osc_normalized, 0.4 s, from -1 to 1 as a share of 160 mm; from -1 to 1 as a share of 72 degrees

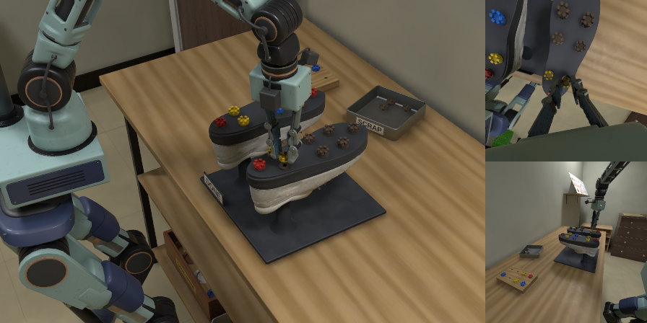R 411 -334 235, 4 4 -100, 63 -78 0, 22. Base. Camera -14 -1314 1044, 26 74 -62, 93 -37 -6

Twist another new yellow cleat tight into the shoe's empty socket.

[0.002, -0.001, -0.075, 0.001, 0.000, -0.007, 1.00, 0.000, 0.000, 0.000]
